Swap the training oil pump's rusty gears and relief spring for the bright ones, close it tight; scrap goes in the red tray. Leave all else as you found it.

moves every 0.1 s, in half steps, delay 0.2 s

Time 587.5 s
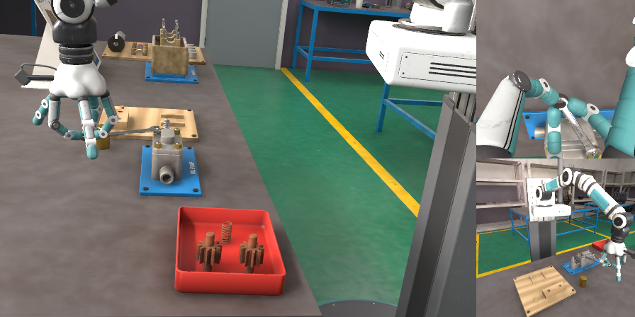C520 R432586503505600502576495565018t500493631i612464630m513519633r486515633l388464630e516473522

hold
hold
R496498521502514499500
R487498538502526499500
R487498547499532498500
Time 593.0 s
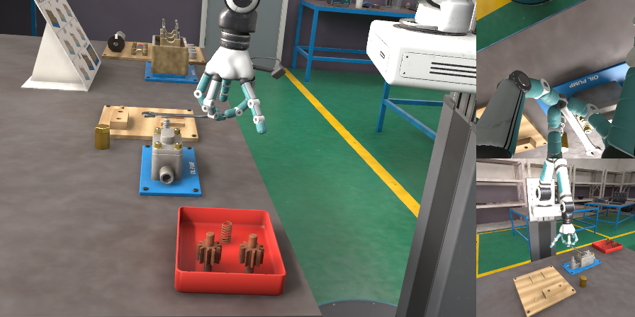C520 R498579536495600499409495458018t500493631i612464630m513519633r486516633l388464630e549426537

R448498578501432502500
R436498572501430502500
R429498564501428502500
R420498552500430500500
R417498540500432500500
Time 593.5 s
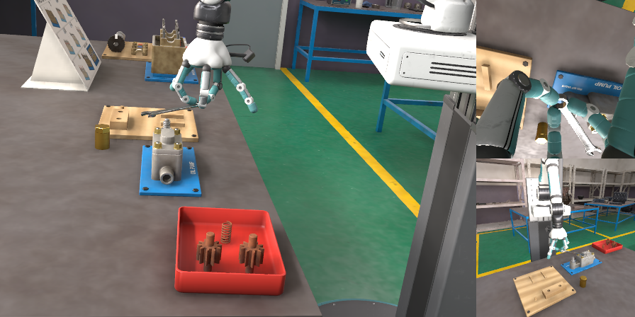C520 R486579555496600497447495416018t500493631i612464630m513519633r486516633l388464630e543431549

R416498528501434502500
R416496517499436503500
R418496506499438503500
R423498497501440502500
R428498488501444502500
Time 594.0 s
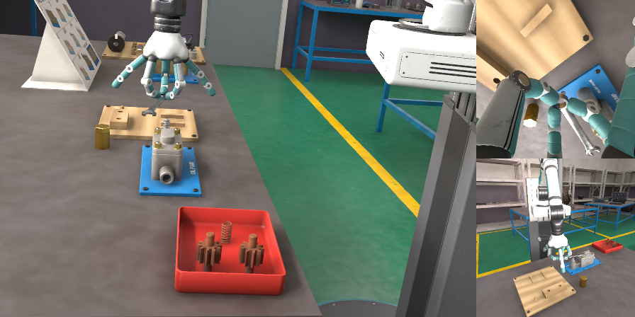C520 R460579565500600495514495401018t500493631i612464630m513519633r486516633l388464630e532442554

R432498482498448501500
R439498478498450501500
R446498473501454502500
R453496470501458502500
R460498471498462501500
